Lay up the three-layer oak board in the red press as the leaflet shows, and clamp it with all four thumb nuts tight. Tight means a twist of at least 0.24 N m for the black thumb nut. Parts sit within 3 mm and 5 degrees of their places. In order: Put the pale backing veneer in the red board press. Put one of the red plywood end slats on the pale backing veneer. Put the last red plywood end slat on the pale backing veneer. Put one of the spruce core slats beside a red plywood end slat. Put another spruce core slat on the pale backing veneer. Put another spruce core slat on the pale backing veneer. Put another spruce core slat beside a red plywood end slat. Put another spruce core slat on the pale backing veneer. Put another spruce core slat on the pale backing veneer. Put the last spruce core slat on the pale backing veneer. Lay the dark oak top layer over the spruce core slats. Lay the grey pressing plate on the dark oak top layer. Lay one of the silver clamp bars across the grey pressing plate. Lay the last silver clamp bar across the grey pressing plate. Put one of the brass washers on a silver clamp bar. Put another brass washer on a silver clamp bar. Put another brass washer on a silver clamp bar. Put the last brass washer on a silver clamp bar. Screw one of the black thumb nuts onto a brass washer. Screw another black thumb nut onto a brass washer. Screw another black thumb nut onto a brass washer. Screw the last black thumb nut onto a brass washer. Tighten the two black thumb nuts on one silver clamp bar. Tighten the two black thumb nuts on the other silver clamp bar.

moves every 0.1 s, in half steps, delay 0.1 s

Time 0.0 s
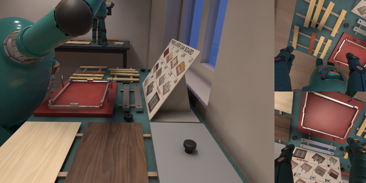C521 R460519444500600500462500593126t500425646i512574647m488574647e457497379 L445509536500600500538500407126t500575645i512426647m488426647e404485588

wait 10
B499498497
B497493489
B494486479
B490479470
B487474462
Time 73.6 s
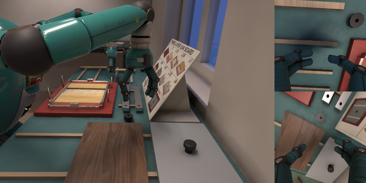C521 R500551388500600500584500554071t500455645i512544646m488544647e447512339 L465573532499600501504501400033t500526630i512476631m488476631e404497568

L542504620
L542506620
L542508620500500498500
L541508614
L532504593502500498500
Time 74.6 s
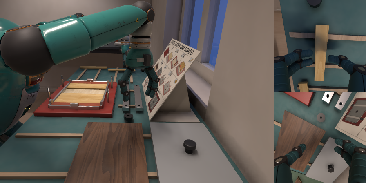C521 R500551388500600500584500554071t500455645i512544646m488544647e447512339 L479575571501600501504501400033t500526630i512476631m488476631e405503569

L500502500
L500516500e503498497
L500530498502500502500
L502532498
L500530500
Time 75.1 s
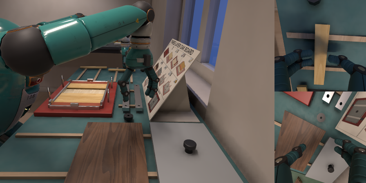C521 R500551388500600500584500554071t500455645i512544646m488544647e447513339 L479580571500600503504503400033t500526630i512476631m488476631e406504569

L500518500
L500506500
hold
hold
Lt500495500i500505500m500505500
hold
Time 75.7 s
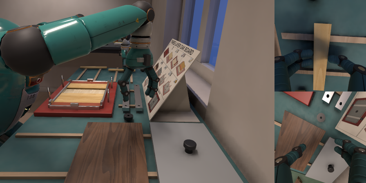C521 R500551388500600500584500554071t500455645i512544646m488544647e447513339 L479582571501600503504503400031t500525630i512477631m488477631e406505569

Lt500495500m500505500
Lt500500499i500501499m500500499
Lt500498498i500502498m500502498
Lm500502499
L500496500t500497499i500503499
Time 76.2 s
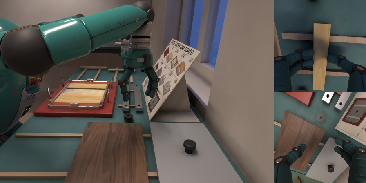C521 R500551388500600500584500554071t500455645i512544646m488544647e447513339 L479582571501600503504503400027t500523629i512479630m488479630e406505569

L500488500m500503500
L497474495t500496498i500504499m500503499
L493460487t500495498i500505499m500504499
L479456468
L458464437
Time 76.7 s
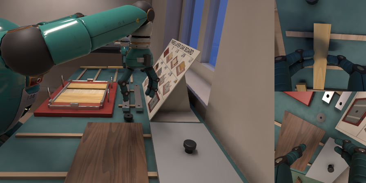C521 R500551388500600500584500554071t500455645i512544646m488544647e447513339 L477575567501600503504503400027t500523630i512479631m488479631e403502570

L442472412
L436474399
L436476393e473482506
L441482388e489480498
L447488385e507484492
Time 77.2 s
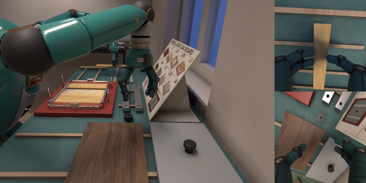C521 R500551388500600500584500554071t500455645i512544646m488544647e447512339 L459567536501600503504503400027t500523630i512479631m488479631e394497572

L452494381e523484485
L458496378e540482475
L461498375e554480466
L461500375e562476456
L464502377498500500500e568474445
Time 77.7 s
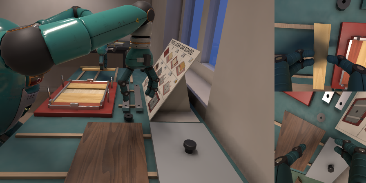C521 R500551388500600500584500554071t500455645i512544646m488544647e447512339 L447567503501600503504503400027t500523630i512479631m488479631e406492564

L470506378e575474431
L477510374
L485516374
L496522376
L503522389e563498403
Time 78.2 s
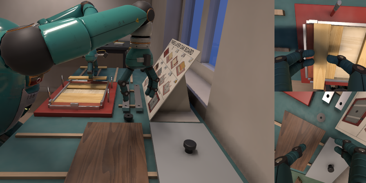C521 R500551388500600500584500554071t500455645i512544646m488544647e447512339 L443570472501600503504503400027t500523630i512479631m488479631e429488539

L504518415e543500421
L505512448e524504452
L504506479e510504479
hold
Lt500494498m500505498
